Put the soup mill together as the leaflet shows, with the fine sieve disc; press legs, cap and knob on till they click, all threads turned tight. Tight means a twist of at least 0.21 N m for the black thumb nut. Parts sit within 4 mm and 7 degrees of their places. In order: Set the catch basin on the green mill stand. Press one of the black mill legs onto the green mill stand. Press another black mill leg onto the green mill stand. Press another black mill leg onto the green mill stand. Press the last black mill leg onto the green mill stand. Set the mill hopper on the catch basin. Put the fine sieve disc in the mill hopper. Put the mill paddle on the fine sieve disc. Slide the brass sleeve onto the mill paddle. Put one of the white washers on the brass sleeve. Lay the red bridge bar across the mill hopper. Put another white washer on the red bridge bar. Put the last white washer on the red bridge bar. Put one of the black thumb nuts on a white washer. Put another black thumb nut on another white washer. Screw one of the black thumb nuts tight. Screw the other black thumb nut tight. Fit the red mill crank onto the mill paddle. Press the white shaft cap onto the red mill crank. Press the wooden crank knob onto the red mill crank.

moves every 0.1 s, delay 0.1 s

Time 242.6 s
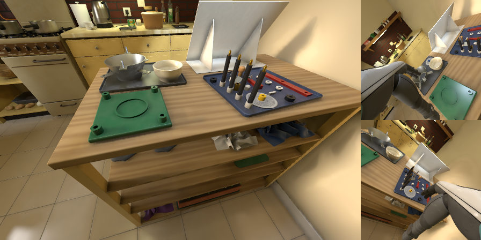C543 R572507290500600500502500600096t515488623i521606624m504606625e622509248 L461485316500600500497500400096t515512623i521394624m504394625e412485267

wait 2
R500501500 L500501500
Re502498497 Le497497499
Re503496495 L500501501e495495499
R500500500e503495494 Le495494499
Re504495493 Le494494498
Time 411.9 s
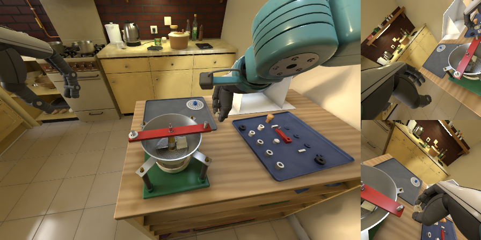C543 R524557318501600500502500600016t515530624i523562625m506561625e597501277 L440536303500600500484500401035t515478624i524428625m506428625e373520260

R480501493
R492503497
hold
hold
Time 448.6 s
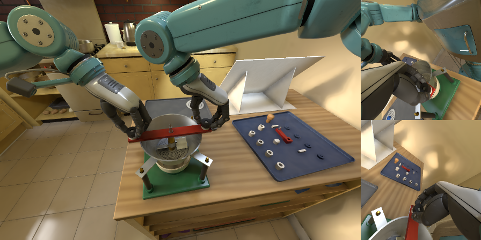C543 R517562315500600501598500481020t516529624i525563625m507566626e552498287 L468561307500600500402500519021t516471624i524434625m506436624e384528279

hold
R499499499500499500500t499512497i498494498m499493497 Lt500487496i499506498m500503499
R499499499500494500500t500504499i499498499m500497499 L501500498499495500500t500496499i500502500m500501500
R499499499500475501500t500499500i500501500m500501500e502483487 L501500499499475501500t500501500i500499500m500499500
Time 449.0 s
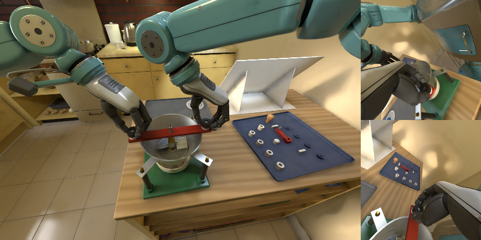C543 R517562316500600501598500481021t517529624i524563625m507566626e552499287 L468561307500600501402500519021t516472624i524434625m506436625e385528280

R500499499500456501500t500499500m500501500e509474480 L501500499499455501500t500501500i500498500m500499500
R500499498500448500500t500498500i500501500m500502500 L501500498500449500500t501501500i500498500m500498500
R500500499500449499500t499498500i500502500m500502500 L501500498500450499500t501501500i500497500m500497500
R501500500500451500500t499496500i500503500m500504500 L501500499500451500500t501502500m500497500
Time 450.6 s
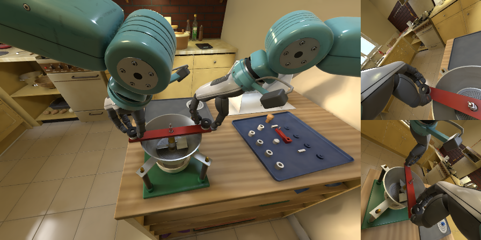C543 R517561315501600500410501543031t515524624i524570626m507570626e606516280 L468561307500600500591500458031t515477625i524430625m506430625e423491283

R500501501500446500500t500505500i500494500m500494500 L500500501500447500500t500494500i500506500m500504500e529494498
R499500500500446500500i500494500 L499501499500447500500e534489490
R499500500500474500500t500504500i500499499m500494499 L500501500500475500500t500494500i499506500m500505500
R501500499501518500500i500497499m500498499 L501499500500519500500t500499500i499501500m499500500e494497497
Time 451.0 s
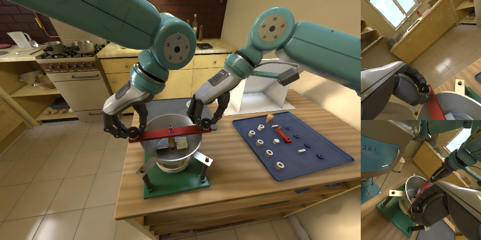C543 R517562315500600499404500471025t516526625i524565626m507565626e599530290 L468562307500600500595500530024t515473625i524435626m506433625e438486280

R501500499501546499500t499510497i499494498m500497498 L501499498500547499500t500493498i499504499m500504499
R500500500500552500500t501515496i499491498m499493497 L500500499500553499500t500487496i499507497m500507497
R500500500500552500500t502516495i499491498m499491497e512471481 L500500500500552500500t500483495i499510497m500508497
R500500500501551500500t502516495m499491497 L500500499500551500500i499509497e464504496
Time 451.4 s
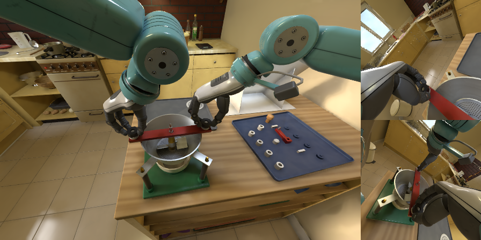C543 R517562316501600499405501531022t515528624i524564625m507565625e605525284 L468562307500600500595500469021t516471625i524436625m506434625e432485278

R500500500501550500500 L500499499500550500500t500483494m500508497e456514501
R500499500500550501500 L500499500500550500500t499483495
R500499500500551501500 L499499500500551500500i498509498
R499500499500554500500e461468508 L499499500500553500500e443524489
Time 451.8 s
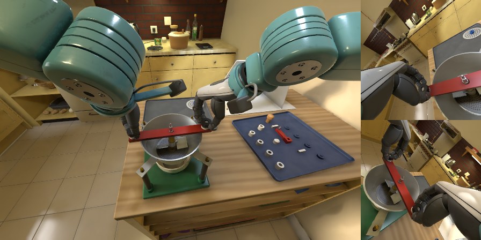C543 R517562315500600499451501587021t515529624i524564625m506565625e603512280 L469561307500600500549500413020t516471624i524436625m507434625e415488277

R499500499500556500500 L499499499500555499500
R499499500500556500500e447472508 L499499499500555499500
R500499500500555500500e445475504 L499500500500554500500
R500500500500552500500 L500500501500552500500
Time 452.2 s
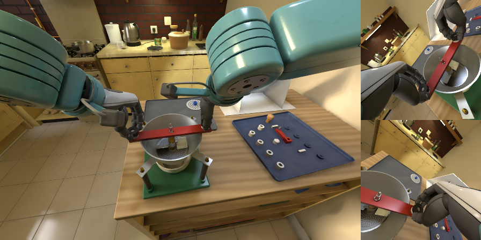C543 R517562315500600499529501596021t515528624i524564625m506565625e584500284 L468562307500600500471499404020t516471624i524436626m507434625e392502272

R500500500500549500500e455491503 L500499501500549499500
R500500500500548500500 L500499501500548499500
R500499499500548500500e462497501 L500499501500549499500e493534511
R500500499500549500500e464496498 L500499501499550500500e502537522
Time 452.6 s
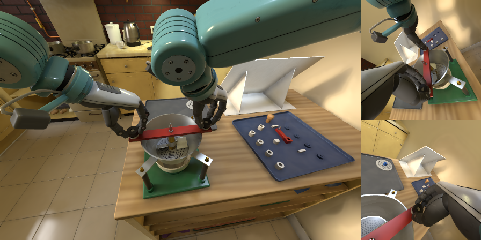C543 R517562315500600500586500552021t515528624i524564625m506565625e565495285 L468562307499600500415500448020t515471625i524437626m507434625e380516269

R500500500500552500500 L500500501499553500500
R500499500500550500500e482516511 L501500501500550499500
R500499500500531500500 L501499501500531499500
L502499500500512500500
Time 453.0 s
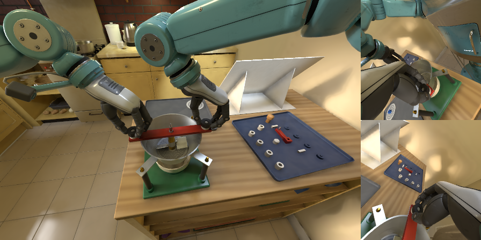C543 R517562316500600500599500483021t515528624i524564625m506565625e553498287 L468562307500600500401500515021t516471625i524437626m507435625e384528278

hold
hold
R500500499500498500500t501511497i499494498m500494497 L501499500500498500500t499487496i499505498m500505498
R500499499500494501500t500503499i500498499m500498499 L501499500500494500500t500496499i500502499m500501499
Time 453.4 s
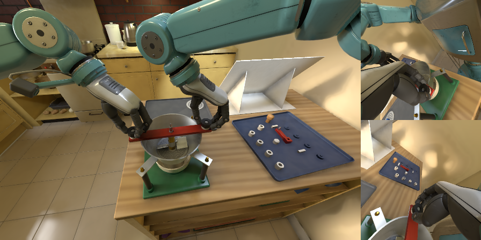C543 R517562316500600500598500480021t515528624i524564626m506565625e552499288 L468562307500600500402500520021t516472625i524437626m507435625e385528280

R499499500500475501500t500499500i500501500m500501500e502483487 L501499500500475501500t500501500i500499500m500499500
R500499500500456500500t499499500i500501500m500502500e507474480 L501499500500456501500t500501500i500499500m500499500
R500499499500449500500t499498500i500502500m500502500 L500499499500448500500t500501500i500498500m500498500
R500500500500449500500t499498500i500502500m500503500 L500500499500449499500t500502500i500497500m500498500
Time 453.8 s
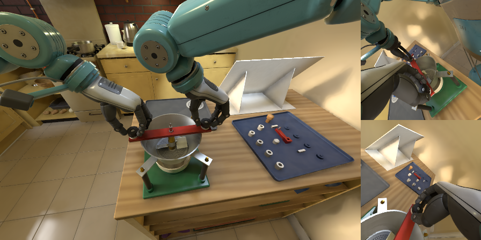C543 R517562316500600500597500524026t516526624i525566626m506567625e554493284 L468562307499600500403499476025t516474625i524435626m507433625e381526275

R501501501500451500500t500498500i500502500 L501501500500451499500t500504500i499495500m500497500
R500500500500452500500t500499500 L500500500500451500500m500497500
R500499499500450500500i499502500m500501500 L501499500500449500500i500497500m500499500e519471510
R501500500500447500500t500499500 L502499500500446500500t500500499i500499500
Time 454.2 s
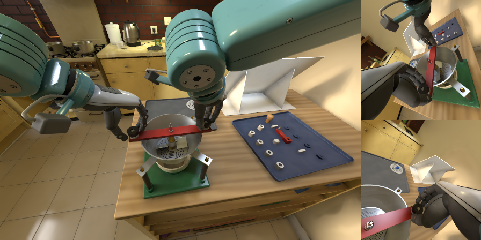C543 R517562316500600500556500583029t515525624i525569626m506570625e568491281 L468562307499600500443499418032t516477625i523430626m507429625e381519272

R501500500499445501500 L501500500500444500500t500499500e543461520
R501500500499445500500 L501500500500444500500
R501500500500445500500e551530493 L501500501500444500500e555467518
R501501500500447500500 L500500500500446500500
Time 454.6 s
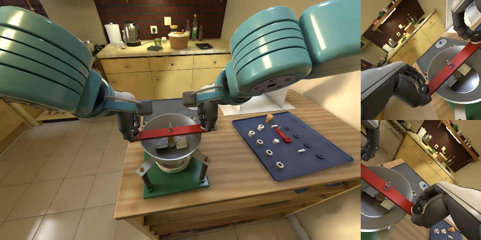C543 R517562315501600499479501598031t515524624i524570626m506570625e591498280 L468562307500600500520500402032t516477625i523430626m507430625e398504280

R501501501499449501500 L500500500500448500500e549478508
R500500501499451501500 L500500500500451500500e546478501
R500500501500453500500e513541511 L500500500500452501500e543477495
R500500501501451500500e503550521 L500500500500451500500e540481493
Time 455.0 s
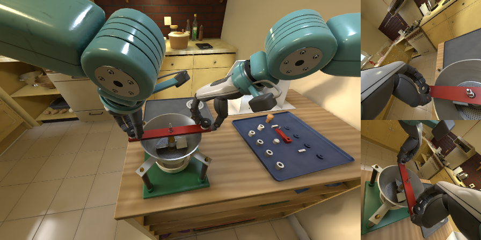C543 R517562315500600499418500558031t515524624i524570626m506570625e605512278 L468562307500600500582500442032t516476625i523430626m507430625e418493283

R501501501500448500500i500498500m500499500 L501500500500449500500t499498500i500502500m500501500e536486494
R500501501500446500500t500504501i500494500m500495500 L500500501500447500500t499494500i500505500m500505500e529494499
R499500500500446500500m500495500 L499501499500447500500i501505500e534488490
R499501500500474500500t500504500i500494500m500495500 L500501499500475500500t500494500i501500500m500505500
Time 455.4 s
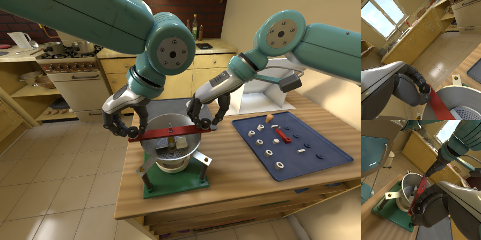C543 R517562316500600500401500486026t515526625i524566626m506567626e602528287 L468562307500600500599500516026t515473625i524432626m507432625e434488281

R500500500501518500500t500501500i500499500m500495500 L501499500500519500500t501496499i500502500m500501500e495497496
R501500499501546499500t500503499i500498499m500499499 L501499499500547500500t502491497i499506498m499503498
R500500499500552500500t501509498i499495498m500496498 L500500500500553500500t501488496i498509497m499505497
R500500500500552500500t502515496i499492498m500493497e513473481 L500500500500552500500t501486496i498509498m500506498
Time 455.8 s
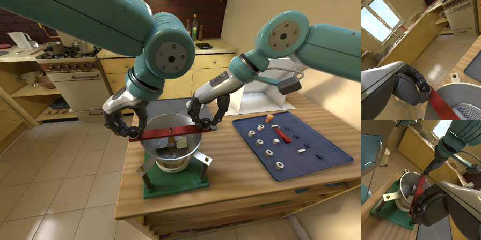C543 R517562315501600499401501513024t515527625i524564626m506566626e603527286 L468562307500600500599500487022t516471624i524433626m506434625e435485278

R501500500501551500500t502518495i498491498m500490497 L500499500500550500500t501484495i499509498m500506498e463504497
R500499500501550500500m499490496 L500499500500549499500i499510497e455514502
R500499500501550500500 L500499500500550499500i499510497
R500500500500552500500 L500499500500551500500
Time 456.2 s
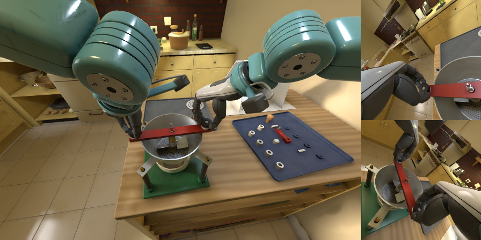C543 R517562315501600499435501576021t515529624i524563626m506566626e605515281 L468562307500600500564500423021t515470624i524433625m506435625e420487277

R500500500500554501500e463469507 L500499500500553500500
R500499500500556500500 L501500500500555500500e443532487
R500499499500556500500 L500499500500555500500t501486496i498509498m500505498
R500500499501555500500t502515495e446475504 L500499500500554500500t501490497i499507498m500504498
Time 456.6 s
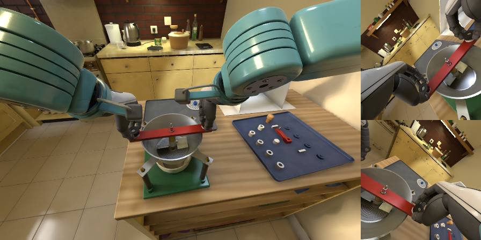C543 R517562316500600499509501600020t515529624i523563626m506565625e590502283 L468562307500600500490500400021t515470624i524433625m506435625e397497273

R501500499500552500500t502516495i499491497 L501499500500552500500t501489497
R500499498500549499500e454490503 L501499499500549500500t502486496i499508498
R500500499499548500500 L501500500500548500500t502485496i498509498m500505499
R500500498500548500500e462497501 L501499500500549500500t502484495m500506498e494534511
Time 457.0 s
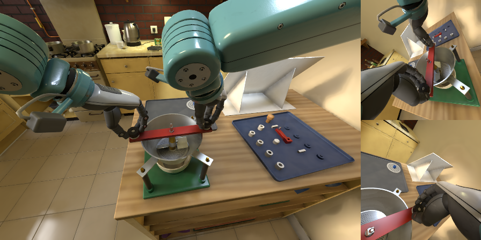C543 R517562316500600500575500566020t515529624i524563626m506565625e569495285 L468562307500600499426499433021t514471624i524434625m506435624e382513268

R500500498500550500500e464496497 L501499499500550500500e502537522
R500500499500553500500 L500500499500553500500
R500499499500550501500e483516511 L501500499500551500500
R500500499499530501500 L502499500500532500500
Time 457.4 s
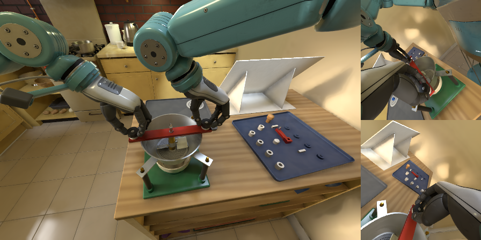C543 R517562316500600501600500497020t516529624i524563625m506565625e554495285 L468562307500600500400500501021t515471624i523434626m506435624e382526276

R500500499499510500500t501513497i499493498m500491497 L501499499500512500500
R499499498500501500500t501511497m500492497 L501499498
Rt501513497
Rt501516495i498492497m500490496
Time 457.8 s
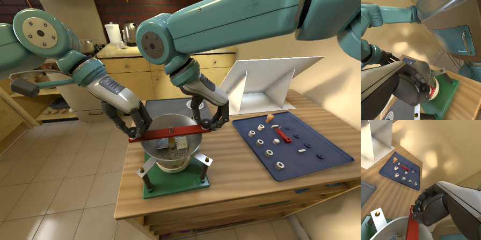C543 R517562316500600500598500480021t516528624i524563626m506565625e552499288 L468562307501600499402501520021t515471624i523434626m506436624e385528280

Rt500512497i499494498m500493497 Lt500488497i499506498m500503499
R500499499500498500500t500503499i500498499m500498499 L501499499501499501500t500496500i500502500m500501500
R500499499500492500500t500499500i500501500m500501500 L501499499501493501500t500501500i500499500m500499500
R499499500500473501500t500499500i500501500m500501500e501480485 L500500499500473501500t500501500i500498500m500498500
R500499500500455501500t499498500i500502500m500502500e508473479 L500500499500454501500t500501500i500498500m500498500
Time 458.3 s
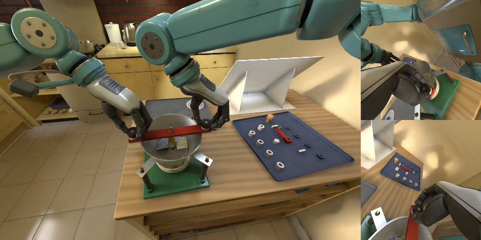C543 R517562315500600500599500484023t516527624i525564625m507566626e553499287 L468562307500600500401500516024t515473625i524433626m506436625e384528279

R500499498500448500500t499497500i500502500m500502500 L500499497500449500500t501501500i500497500m500497500
R501500499500449500500t499496500i500504500m499504500 L501500499500450500500t501502499
R501500501500451500500t500498500 L501501501500451500500
R500500500500452500500i500503500m500501500 L500500500500451500500m500499500
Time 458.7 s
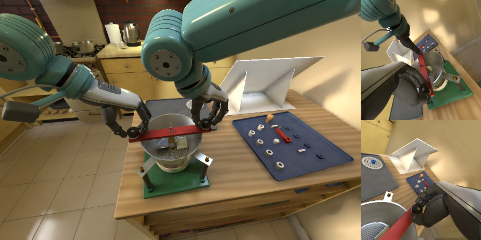C543 R517562315500600500586500552029t516524624i525567626m506569626e560490282 L468562307499600499414499449028t516475625i524430626m506432625e380522272

R500500500500450500500i499501500 L500499499500449500500t500501500e521469509
R501500500500447501500 L501500500500446500500m500499501
R501500500499445501500t499500500 L502500501501444500500
R501500500500445500500e555526494 L501500500501443500500e552464521
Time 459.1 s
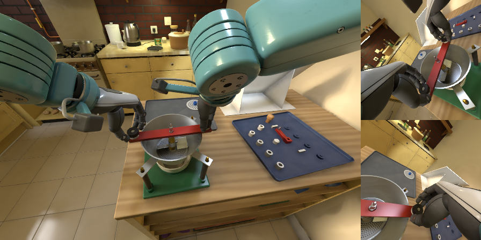C543 R517562316500600500527500596032t516523624i524570626m506570626e580493280 L468562307500600499471499404031t516476624i524430626m506431625e388511275

R501501501500446500500 L500499500500444500500m501499500
R501501500500447500500 L500499500500446500500
R501500501500449500500e531531497 L501501500500449500500e550477508
R500500501499451500500 L501501500500451500500e546476500
